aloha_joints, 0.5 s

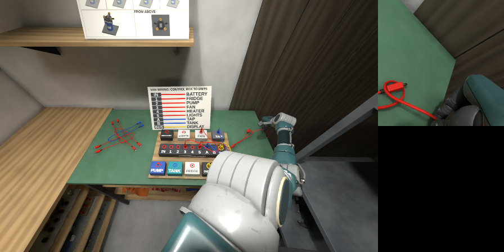R joints -31 35 80 61 45 -53 -31, 12 -797 863, -14 -11 -98, 57 -82 1, 0, tips 15 41 126, 16 53 126, 6 45 63, -10 41 57, -22 41 51. Torso joints 802. Base. Head -54 49. Camera 95 -70 1520, 39 -52 -76, -80 -59 0
[-0.549, 0.611, 1.403, 1.069, 0.791, -0.918, -0.533, 0.00, 0.015, 0.041, 0.126, 0.016, 0.053, 0.126, 0.006, 0.045, 0.063, -0.010, 0.041, 0.057, -0.022, 0.041, 0.051, 0.802, 0.000, 0.000, 0.000, -0.935, 0.856]

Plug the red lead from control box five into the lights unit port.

[-0.484, 0.686, 1.323, 1.234, 0.567, -1.027, -0.195, 0.00, 0.017, 0.064, 0.117, 0.021, 0.031, 0.117, 0.006, 0.045, 0.063, -0.010, 0.043, 0.056, -0.021, 0.041, 0.051, 0.802, 0.000, 0.000, 0.000, -0.934, 0.856]
